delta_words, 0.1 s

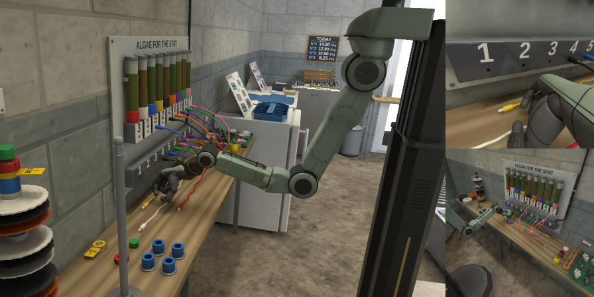R -208 611 1210, -40 86 -30, -59 0 80, 18, tips 22 31 128, 23 82 131, 7 53 90, -13 49 79. Camera 1400, 2 31 95, 100 -5 0

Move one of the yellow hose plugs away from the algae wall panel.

R left 17 down 5 away 20 tipaway 0t500500500i500499499m500500500r500500499
